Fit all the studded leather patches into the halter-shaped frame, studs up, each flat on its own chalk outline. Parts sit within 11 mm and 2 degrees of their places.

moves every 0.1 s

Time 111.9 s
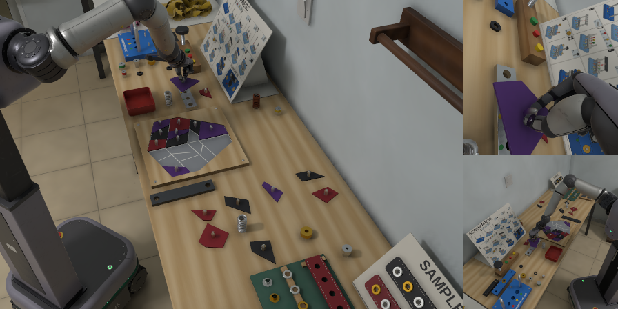C543 R455727602499600501542500591002t513529605i513550606m506537558r492535551e438624536

R551499446499547500500e505491481
R547499442499548500500e504492483
R542499439500548500500e503492485
R539499436500548499500e503493484
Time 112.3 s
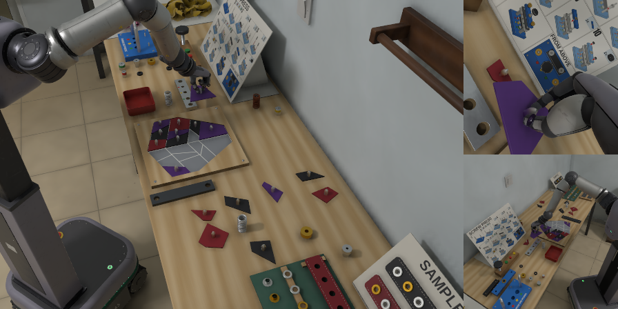C543 R472727583499600501585500553002t513529605i513550606m506537558r492535551e439622530

R533500433500548499500e504495483
R529499431499548500500e504496482
R523499429499547500500
R518499428499547500500
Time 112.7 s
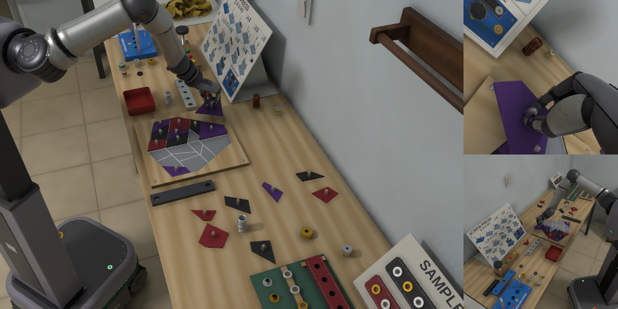C543 R482727561500600501600500504002t513529605i513550606m506537558r492535551e441620524

R512499426499547500500
R507501427499547500500
R503507432499545500500
R500514441499540500500
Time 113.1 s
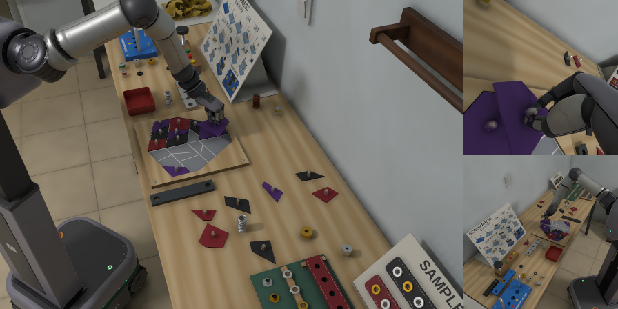C543 R485729539500600501590501456002t513529605i513550606m506537558r492535551e442620517

R499522459500530500500
R498526477500519500500
R498521490
hold
